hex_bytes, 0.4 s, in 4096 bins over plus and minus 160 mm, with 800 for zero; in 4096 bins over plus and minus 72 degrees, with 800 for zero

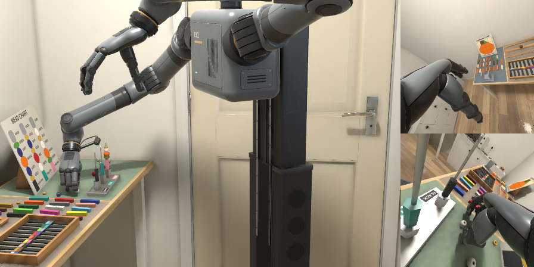R -455 625 1793, 2 100 -6, -1 -6 -100, 13, tips 17 26 107, 26 66 109, 6 43 75, -13 40 67. L -192 169 1155, -6 100 -1, 92 6 38, 96, tips 17 13 122, 29 -106 123, 6 -107 125, -18 -107 121. Base. Camera 639, -1 23 97, 100 2 0

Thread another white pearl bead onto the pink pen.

8107FC8AD800800800DDF800800800800800800800800800800800800800800800800800800000800800800800800800800800800800800800800800800
